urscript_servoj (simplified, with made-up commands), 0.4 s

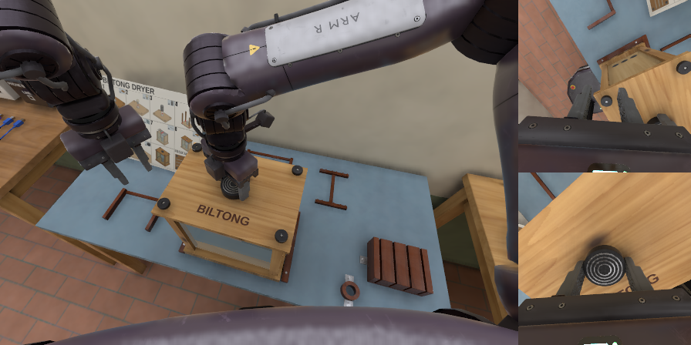R joints 119 6 -111 102 -66 24 56, 410 33 305, 0 0 -100, -77 -64 0, 57. L joints 143 46 -131 121 -73 30 -166, 414 222 370, 0 0 -100, 61 -79 0, 38. Torso joints 758. Base. Head -4 54. Camera 128 -3 740, 58 -4 -81, -7 -100 0
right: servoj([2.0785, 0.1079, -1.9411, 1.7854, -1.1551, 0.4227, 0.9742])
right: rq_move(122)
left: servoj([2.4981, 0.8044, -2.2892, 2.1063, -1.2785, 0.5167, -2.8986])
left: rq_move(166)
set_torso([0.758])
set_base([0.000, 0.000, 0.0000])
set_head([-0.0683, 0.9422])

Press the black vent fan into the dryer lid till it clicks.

right: servoj([2.0527, 0.1043, -1.9585, 1.7796, -1.1404, 0.3989, 0.9696])
right: rq_move(144)
left: servoj([2.4943, 0.7998, -2.2908, 2.0975, -1.2773, 0.5183, -2.9033])
set_base([0.000, 0.000, -0.0003])
